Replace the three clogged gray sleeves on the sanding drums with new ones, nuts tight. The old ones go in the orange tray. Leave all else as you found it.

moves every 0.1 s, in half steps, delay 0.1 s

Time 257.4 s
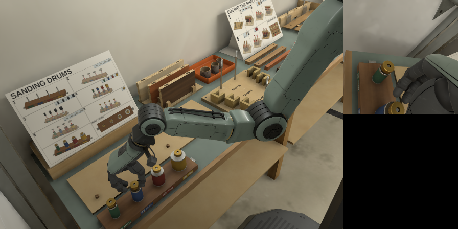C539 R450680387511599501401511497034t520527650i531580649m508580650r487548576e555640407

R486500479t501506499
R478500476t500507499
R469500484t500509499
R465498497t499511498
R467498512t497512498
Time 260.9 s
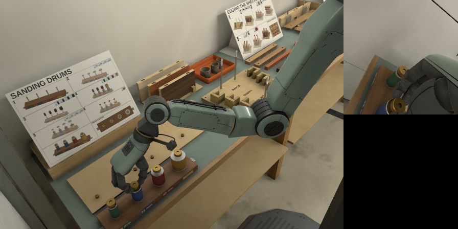C539 R452680387500600500413500451020t519536648i531575649m508575650r487549578e559642412

R501500498500556500500t502522494i498490497m500489496r500500497
R501500498500562500500t502523492i498489496m500488495r500500497
R501500498500562500500t503526491i498487496m499486494r500500497
R501500498502562501500t503529489i498486495m499485493r500501497
R501500498502564501500t503531488i498485495m499484493r500501497
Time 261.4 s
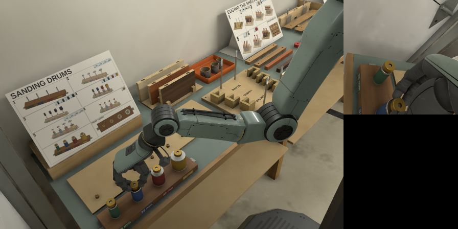C539 R452680387500600499400500499018t520537648i530574649m508574649r487549573e564644408

R501500498500568500500r500501497
R499500497500570500500t503530488r500501497
R499500497501572498500
R499500497501576498500
R498500499503576499500r500501499
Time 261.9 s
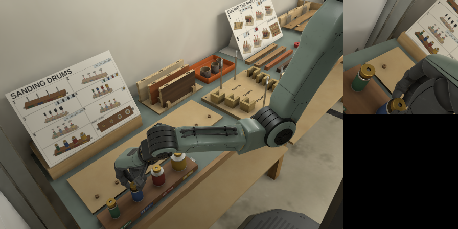C539 R452680387499600499416500554017t519538648i531574649m507574649r487550568e558641401

R498500499501572498500
R498498499501568498500
R500498500501562498500
R500498500501556498500
R500498500501550498500
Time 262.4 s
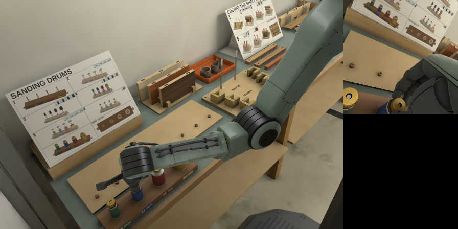C539 R452680387499600500474500597017t517538648i531574649m507574649r487551567e543631392

R500498500500546500500t506526490i497487495m500486494
R500498500498540499500t506523492i497488496m500487495
R500498500499522497500t507527490i497487495m500485493
Rt507530488i497485494m500484492
R502498501500502500500
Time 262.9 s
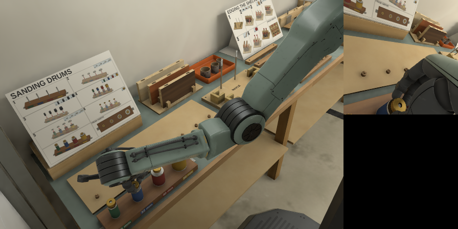C539 R451680387500600500511500599018t517537648i531574649m508574650r487551567e532622388

Rt508530488
hold
Rt506523492i497489496m499487495
Rt502508498i499496499m500496499
Rt499500500i500501500m500501500
Rt500499500
R501500498500500500500i500501500
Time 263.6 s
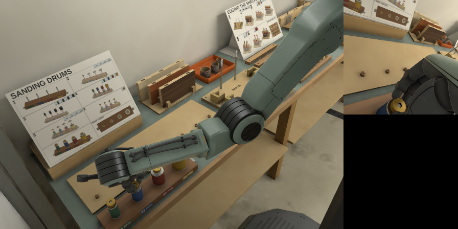C539 R451680387500600500512500599020t516536648i532575649m508576650r487551567e532622388

R500500500500498500500t501500500m500500499
R500496500t500498500i500502500m500502500
R500480500t501493500i500507500m500507500r500499504
R502462501500498500500t502490500i499512500m500512500r500497507
R506454502500484500500t502489500i499512500m500512500r500497508
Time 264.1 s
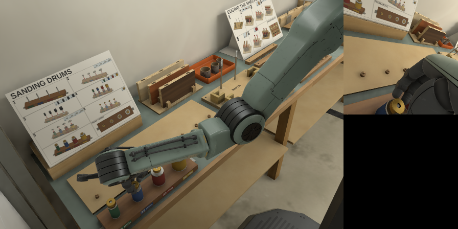C539 R451678387500600500511500599028t517532648i532579649m508579650r487551568e532622388

R510456501500470500500t502490500i499511500m500510500r500499507
R516458503500462500500t501490500i500510500m500509500r500500505
R524460504500460500500t501490500i500510500m500509500
R528466505500454500500m500507500r500500502
R528474505500446500500
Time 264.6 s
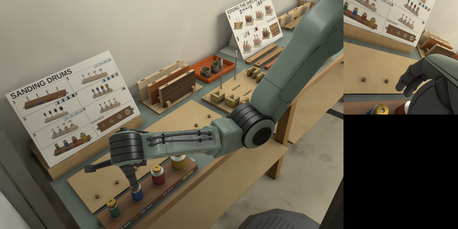C539 R455666388500600500484500599062t519516648i531598650m509597650r487548579e541629391

R530480505500438500500
R532480506501434498500
R531478508500432500500
R532478506500430500500
R534478507500430500500
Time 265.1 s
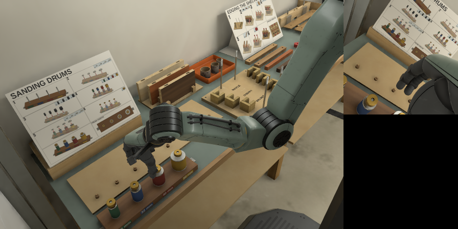C539 R463659389500600500432500573069t520512648i531601650m509601650r487548580e558640399

R534478507500430500500
R534478507500428500500
R532478506500428500500
R531478508498430499500
R529480507498436499500
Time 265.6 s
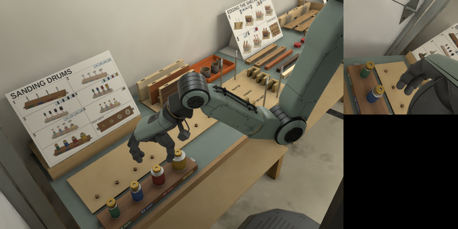C539 R472653391500600501401500513069t520512648i531601650m509601650r487548580e570646408

R518488504498460499500
hold
R500500500
hold
R500500500500500500500
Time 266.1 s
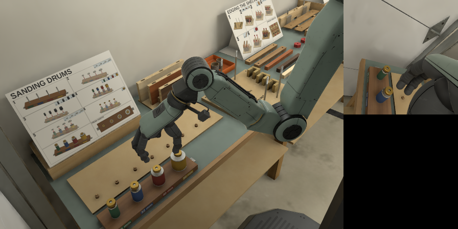C539 R476650391499600500402499481069t520512648i531601650m509601650r487548580e572646411

hold
hold
hold
hold
hold
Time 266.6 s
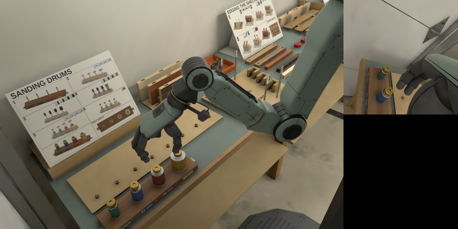C539 R476650391499600500402499481069t520512648i531601650m509601650r487548580e572646411

hold
hold
hold
hold
hold
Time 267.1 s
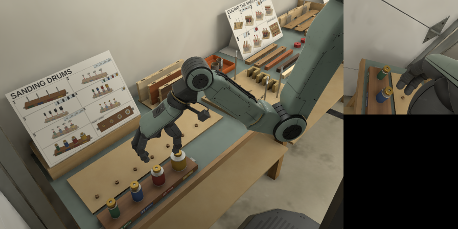C539 R476650391500600500402500482069t520512648i531601650m509601650r487548580e572646411

done
